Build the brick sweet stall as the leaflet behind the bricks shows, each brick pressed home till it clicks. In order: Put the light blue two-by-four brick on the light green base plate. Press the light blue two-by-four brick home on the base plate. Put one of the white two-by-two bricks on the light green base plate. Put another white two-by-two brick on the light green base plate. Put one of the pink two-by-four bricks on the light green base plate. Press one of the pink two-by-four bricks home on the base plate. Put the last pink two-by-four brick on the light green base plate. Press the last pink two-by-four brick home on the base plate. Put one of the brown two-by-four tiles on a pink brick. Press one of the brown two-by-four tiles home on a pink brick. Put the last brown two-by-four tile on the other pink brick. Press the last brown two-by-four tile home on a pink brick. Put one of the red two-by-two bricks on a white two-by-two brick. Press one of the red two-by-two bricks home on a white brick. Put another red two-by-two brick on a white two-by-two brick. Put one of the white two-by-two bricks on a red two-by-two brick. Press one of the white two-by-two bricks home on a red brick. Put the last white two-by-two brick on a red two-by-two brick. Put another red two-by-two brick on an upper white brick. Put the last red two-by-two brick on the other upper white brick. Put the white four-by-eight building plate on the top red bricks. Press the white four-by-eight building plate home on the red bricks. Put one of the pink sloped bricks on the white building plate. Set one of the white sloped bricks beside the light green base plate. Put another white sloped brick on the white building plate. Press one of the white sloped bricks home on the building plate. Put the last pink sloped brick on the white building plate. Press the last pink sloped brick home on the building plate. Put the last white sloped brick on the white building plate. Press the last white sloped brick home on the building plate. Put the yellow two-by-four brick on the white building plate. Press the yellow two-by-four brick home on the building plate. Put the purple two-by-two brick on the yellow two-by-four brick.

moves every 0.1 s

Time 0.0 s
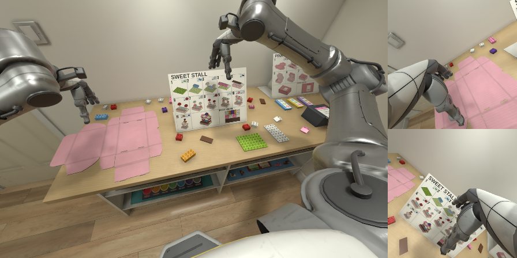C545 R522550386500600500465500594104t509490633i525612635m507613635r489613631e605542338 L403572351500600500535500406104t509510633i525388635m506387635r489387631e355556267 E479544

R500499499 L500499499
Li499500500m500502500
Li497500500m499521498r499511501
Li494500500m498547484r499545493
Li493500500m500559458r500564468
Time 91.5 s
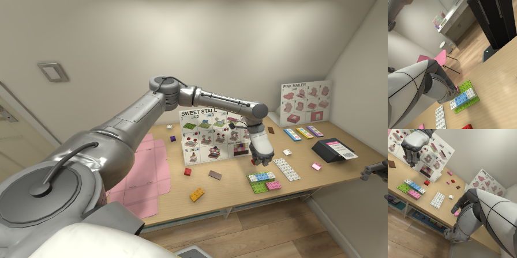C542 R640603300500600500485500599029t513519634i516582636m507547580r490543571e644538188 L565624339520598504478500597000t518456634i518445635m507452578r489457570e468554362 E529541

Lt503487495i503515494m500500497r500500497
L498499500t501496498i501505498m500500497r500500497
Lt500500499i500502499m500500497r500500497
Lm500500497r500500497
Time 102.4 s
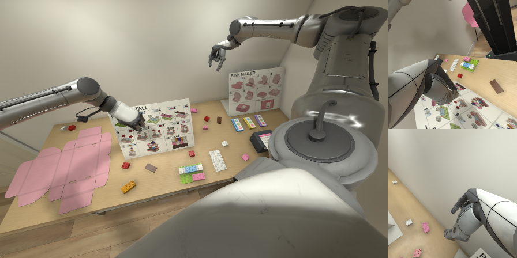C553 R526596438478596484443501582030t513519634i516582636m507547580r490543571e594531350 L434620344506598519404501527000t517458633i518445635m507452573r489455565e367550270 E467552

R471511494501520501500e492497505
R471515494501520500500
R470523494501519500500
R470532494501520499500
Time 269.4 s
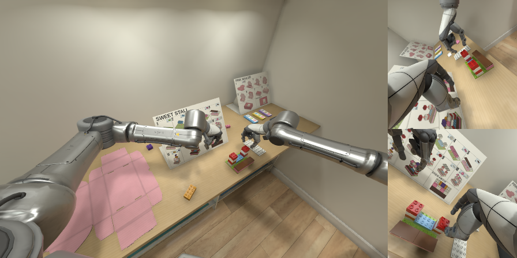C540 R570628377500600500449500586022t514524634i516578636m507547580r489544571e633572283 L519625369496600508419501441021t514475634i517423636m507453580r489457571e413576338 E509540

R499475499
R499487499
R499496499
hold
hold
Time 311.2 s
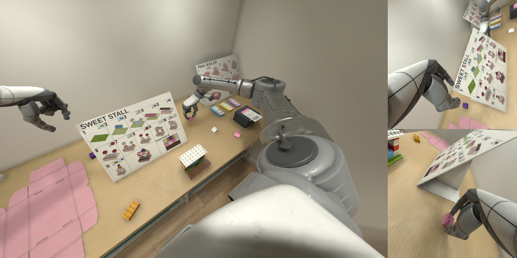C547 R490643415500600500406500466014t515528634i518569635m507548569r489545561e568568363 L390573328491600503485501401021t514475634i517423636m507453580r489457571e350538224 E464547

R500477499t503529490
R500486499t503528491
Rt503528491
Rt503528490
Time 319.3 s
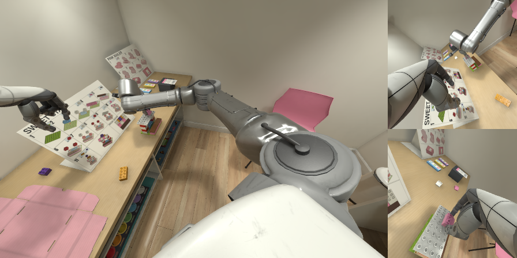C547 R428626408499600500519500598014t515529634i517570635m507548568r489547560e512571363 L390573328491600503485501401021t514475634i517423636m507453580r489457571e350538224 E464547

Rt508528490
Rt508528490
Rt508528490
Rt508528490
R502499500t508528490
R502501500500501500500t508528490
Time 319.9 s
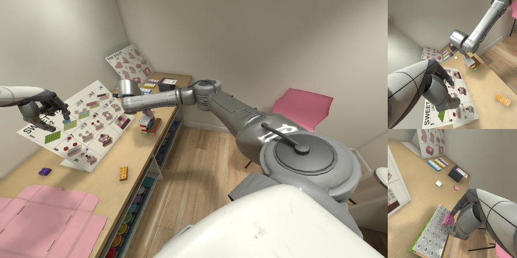C547 R428626408499600500519500598014t515529634i517570635m507548568r489547560e512571364 L390573328491600503485501401021t514475634i517423636m507453580r489457571e350538224 E464547

R503504500t508528490
R502506500t508528490
R501505500t508528490
R501504499t508528490
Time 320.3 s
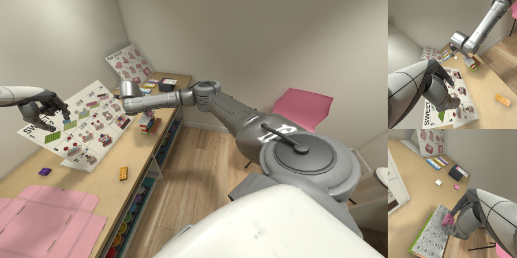C547 R428629408500600500520500598014t515529634i517570635m507548568r489547560e512572363 L390573328491600503485501401021t514475634i517423636m507453580r489457571e350538224 E464547

Rt508528490
R502500498t508528490
R502500499t508528490
R502500501t508528490
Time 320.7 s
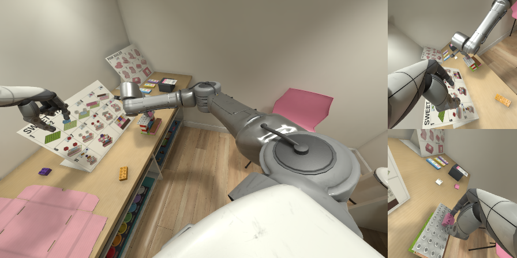C547 R429629408500600500520500598014t515529634i517570635m507548568r489547560e512573363 L390573328491600503485501401021t514475634i517423636m507453580r489457571e350538224 E464547

Rt508528490
R500499501t508528490
R499499500t508528490
R498499498t508528490
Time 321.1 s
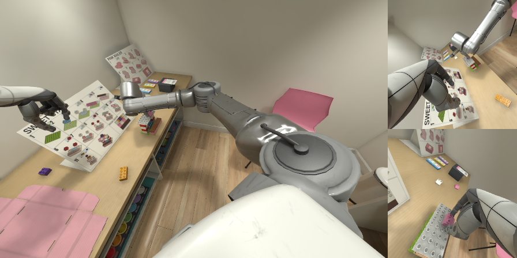C547 R428629408500600500520500598014t515529633i517570635m507548568r489547560e512573363 L390573328491600503485501401021t514475634i517423636m507453580r489457571e350538224 E464547

R500499497t508528490
R502500496t508528490
R504500497t508528490
R504500499t507528490
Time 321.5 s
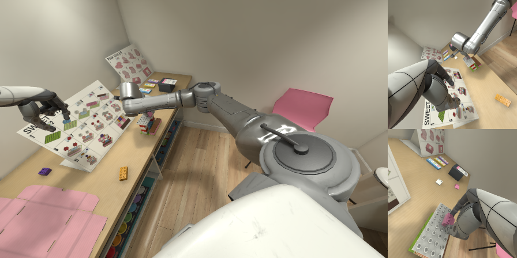C547 R428629407500600500520500598014t515529633i517570635m507548568r489547560e512573363 L390573328491600503485501401021t514475634i517423636m507453580r489457571e350538224 E464547

R503500501t507528490
R501500501t507528490
R500501501t507528490
R500503500t507528490
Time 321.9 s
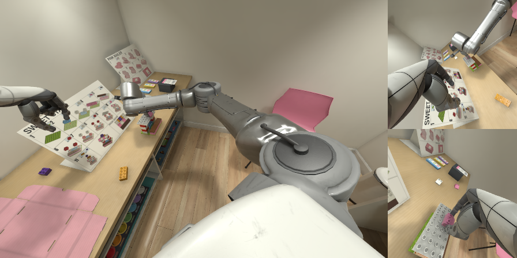C547 R428630408500600500520500598014t515529633i517570635m507548568r489547560e512573363 L390573328491600503485502401021t514475634i517423636m507453580r489457571e350538224 E464547

R500507499t507528490
R500512499t507528490
R501513499t507528491
R501511498t503528491i505471489
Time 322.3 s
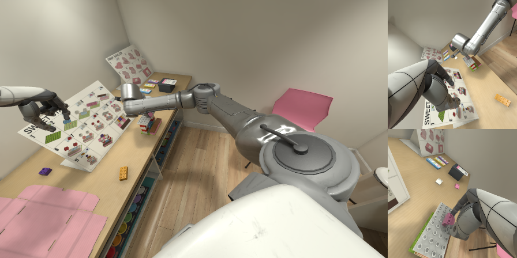C547 R428631409499600501520500598014t515529633i517570635m507548568r489547560e511574363 L390573329491600503485502401021t514475634i517423636m507453580r489457571e350538224 E464547

R500507499t503527491
R500501499t503527491
R501498499t503528491
R501498499t503528491
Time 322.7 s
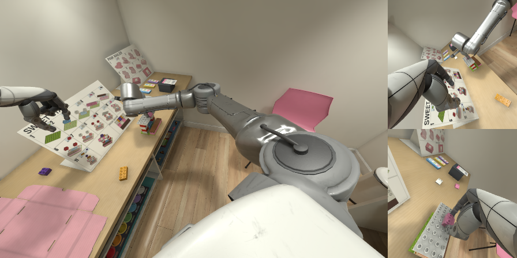C547 R428630408500600500520500598014t515528633i517570635m507548568r489547560e511574363 L390573329491600503485501401021t514475634i517423636m507453580r489457571e350538224 E464547

R501498499t503528491
Rt503528491
Rt503529490
Rt503529490
Rt502522493i503478492
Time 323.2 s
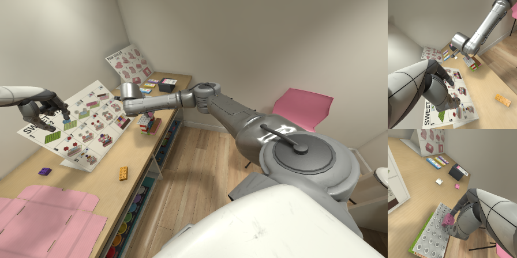C547 R428630408500600500520500598015t515528634i517569635m507548568r489547560e512574363 L390573328491600503485501401021t514475634i517423636m507453580r489457571e350538224 E464547

Rt501508498i501492498
Rt500499500i500501500
hold
Ri500501500
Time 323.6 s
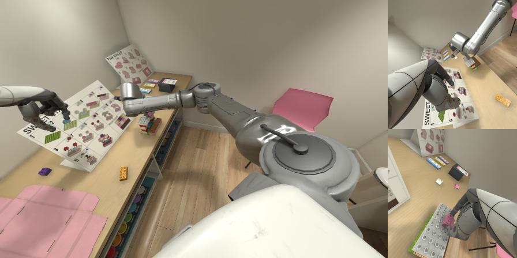C547 R428630408500600500520500598018t515526634i516572636m507548568r489547560e512574363 L390573328491600503485501401021t514475634i517423636m507453580r489457571e350538224 E464547

Rt500499500
Rt500498500i501502500
Rt499496500i500506500m500499504r500499503
Rm500499506r500497506
Rt500499500m500500507r500497507
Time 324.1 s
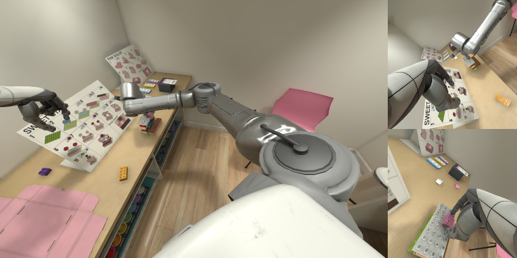C547 R428630408500600500520500598024t514522634i517577636m507547572r489545564e512574363 L390573328491600503485501401021t514475634i517423636m507453580r489457571e350538224 E464547

R501498499t500501501m500500507r500498507 L500500499t500502501i500498500
R501492499m499500506r500499505 L494503495500498501500t499505500i500495500
R501485499t500502500i500499500m499499505e496490502 L486507489500496502500t499505500
R501478499m500500502r500500502 L477512483500493503500
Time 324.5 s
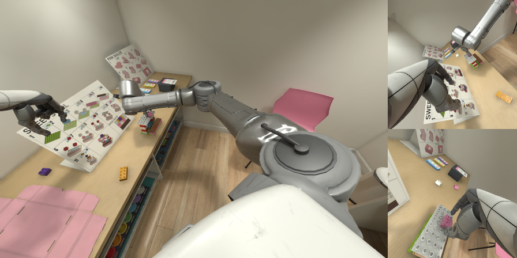C547 R428627408500600500520500598022t514524634i516578636m506547579r489543570e512572363 L386575325489599502489501401028t514480634i517418636m507453580r489457571e350538221 E464547

R501474499m500500501 L469516479500492504500
R500476499 L463520475500490505500
R500482499m500500501 L459523472500489505500
R501489499 L458525470500489505500
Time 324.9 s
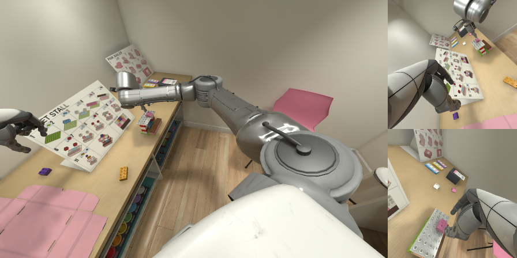C547 R428618408499600500520500598021t514525634i517577636m507547580r489543571e512567364 L369584315483599501503501400029t513481634i517418636m507453580r489457571e348542208 E464547

L458525469499489506500
L460525469499490506500
L461525469499490506500
L462526468499491506500e503504471
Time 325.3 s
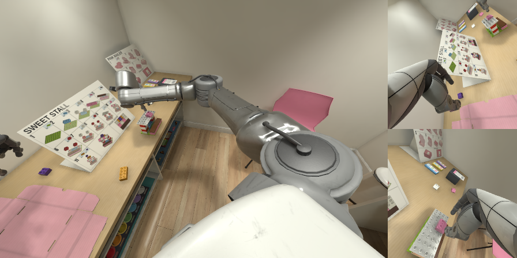C547 R428618408500600500520500598021t514525634i517577636m507547580r489543571e512567365 L352595303476597497518501402029t513481634i517418636m507453580r489457571e349544194 E464547

R501499500 L463527468498491505500e503502473
L463527467498492505500
L464528466498492506500
L465528465498493506500
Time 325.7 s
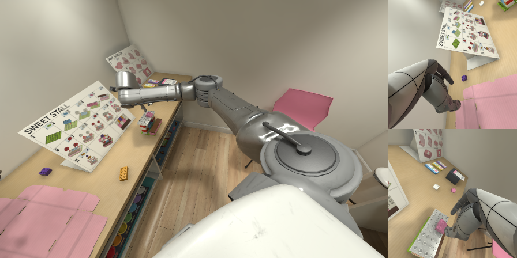C547 R428618408500600500520500598021t514525634i517577636m507547580r489543571e512567365 L336607289469595491529500404029t513481634i517418636m507453580r489457571e351546182 E464547

L466529465498493505500
L465527466498493505500
L464526466498492505500
L461524468498490505500
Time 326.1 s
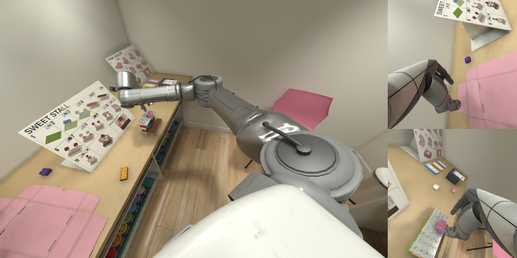C547 R428618408500600500520500598021t514525634i517577636m507547580r489543571e512567365 L320618274465592485539500408029t513481634i517418636m507453580r489457571e353547173 E464547

L459524469498488505500
L458522470497487505500e500509500
L457521471497487505500e498510503
L456519472497486505500e498513506
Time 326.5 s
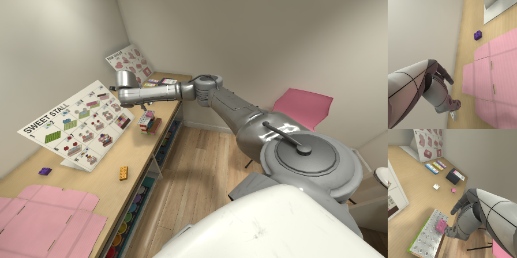C547 R428617408500600500520500598021t514525634i517577636m507547580r489543571e512567365 L302627262463589475555499417029t513481634i517418636m507453580r489457571e354550172 E464547

L455519472497486504500e497515509
L454518473497485504500
L453517474497484504500
L454517476497484504500
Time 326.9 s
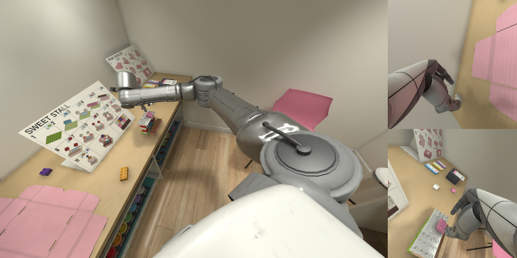C547 R428619408500600500520500598021t514525634i517577636m507547580r489543571e512567365 L282636250466586463572499431029t513481634i517418636m507453580r489457571e353557175 E464547

L456515477497485504500
L460512480497486503500
L466510483497488503500
L474507488498490502500
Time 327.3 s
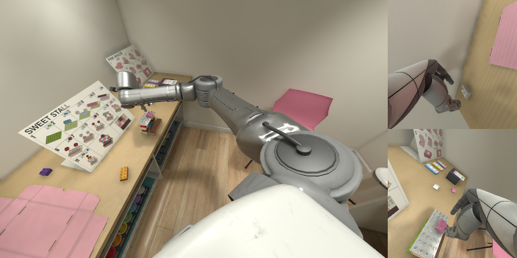C547 R429618408500600500520500598021t514525634i517577636m507547580r489543571e513567365 L266642241471584453584499446029t513481634i517418636m507453580r489457571e352565183 E464547

L481504491498493502500
L490501495499496501500
hold
hold
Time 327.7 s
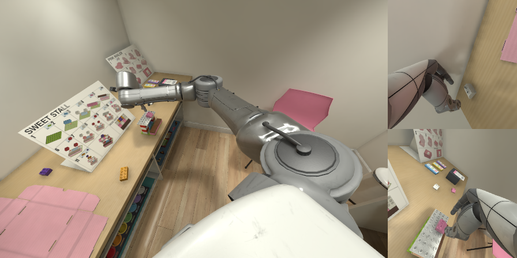C547 R429618408500600500520500598021t514525634i517577636m507547580r489543571e513567365 L262643239473583451587499450029t513481634i517418636m507453580r489457571e352568187 E464547

hold
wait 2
L502498501
L503498502
hold
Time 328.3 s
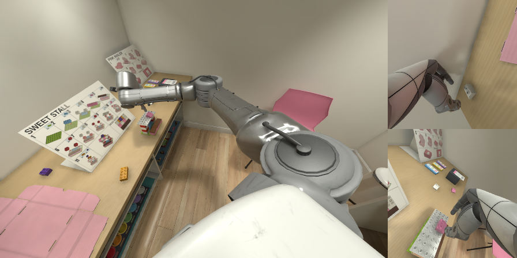C547 R429618408500600500520500598021t514525634i517577636m507547580r489543571e513567365 L263643240473583451587499450029t513481634i517418636m507453580r489457571e352568187 E464547

L502498500
hold
hold
L502504499500500501500e499503505
L503510499
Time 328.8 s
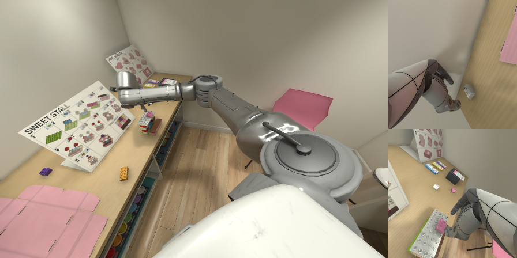C547 R428618408500600500520500598021t514525634i517577636m507547580r489543571e513567365 L263643240473583451587499450029t513481634i517418636m507453580r489457571e351568187 E464547

L503516499500500501500
L502518499
L502517500500500501500
L502512499
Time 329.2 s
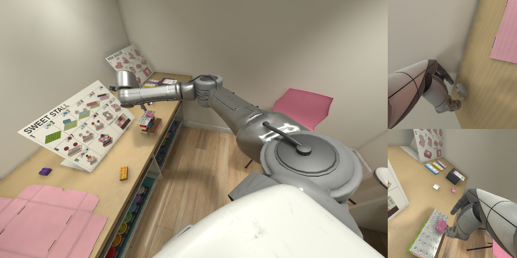C547 R428618408500600500520500598021t514525634i517577636m507547580r489543571e513567365 L263650240472582451587500450029t513481634i517418636m507453580r489457571e352572189 E464547

L502507500
L501503500
L501501500
hold
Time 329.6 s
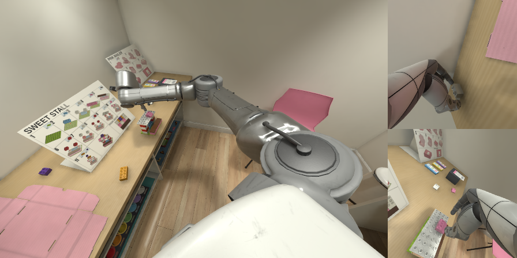C547 R429618408500600500520500598021t514525634i517577636m507547580r489543571e513567365 L263653240472582451587500450029t513481634i517418636m507453580r489457571e352574190 E464547

hold
Lt500498500i499502500
Lt501494500i500505500
Li500506500
Li500506500
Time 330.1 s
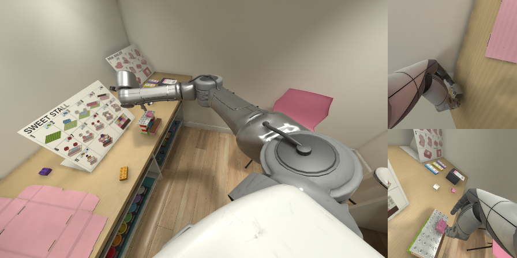C547 R429618408500600500520500598021t514525634i517577636m507547580r489543571e513567365 L263653240472582451587500450021t514476634i517423636m507453580r489457571e352574190 E464547

Lt501497500i500506500
Lt501497500i500506500
Lt501497500i500506499
Lt501497500i500506499
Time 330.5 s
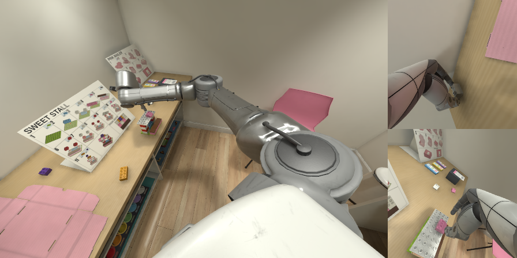C547 R429618408500600500520500598021t514525634i517577636m507547580r489543571e513567365 L263653240472582451587500450017t515474634i517428636m507453580r489457571e352574190 E464547

Lt500496499i500506498
Lt501484496i502516495m500500497r500499497
Lt502473492i504526491r500500497
Lt503470490i505527490m500500496r500500497
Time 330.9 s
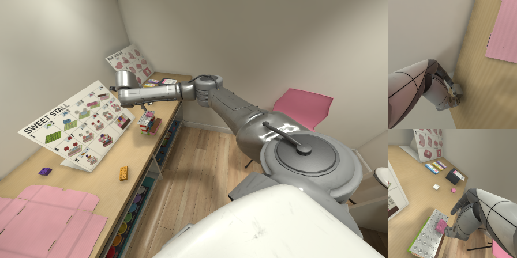C547 R429618408500600500520500598021t514525634i517577636m507547580r489543571e513567365 L263653240472582451587500450014t515473634i516431635m507453577r489456569e352574190 E464547

Lt503470490i505527490m500500497r500500497
Lt503470490i504527489m500500497r500500497
Lt503471490m500500497r500500497
Lt503471490i502528489m500500497r500499497
